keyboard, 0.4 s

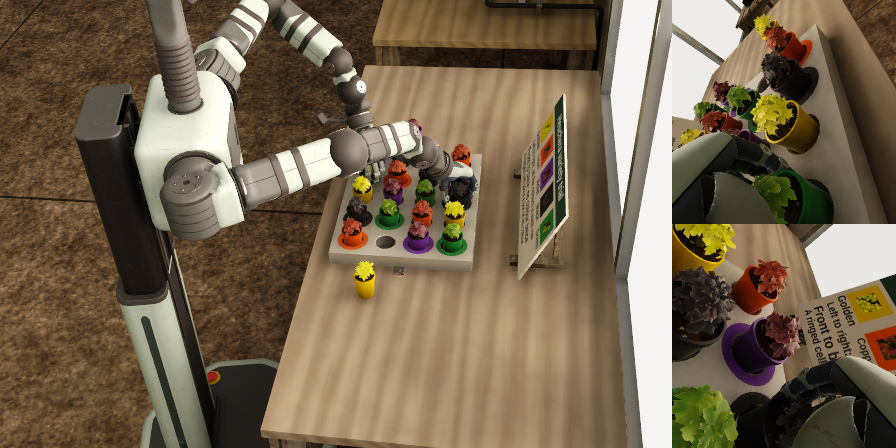R 175 1318 1620, 6 100 -3, 82 -3 58, 38, tips 13 13 104, 18 63 105, 3 64 105, -11 58 102. L -29 1320 1725, 0 100 0, -35 0 94, 37, tips 13 -13 105, 18 -62 106, 3 -63 105, -11 -58 102. Base. Camera 1370, -5 65 76, 100 8 0

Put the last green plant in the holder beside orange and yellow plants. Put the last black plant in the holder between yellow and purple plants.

R> f2 z3 thumb 0 -9 1 index 0 4 0 middle 0 5 1 ring 0 1 0 L> d1 f2 z2 thumb 0 9 1 index 0 -5 0 middle 0 -4 0 ring 0 -2 0
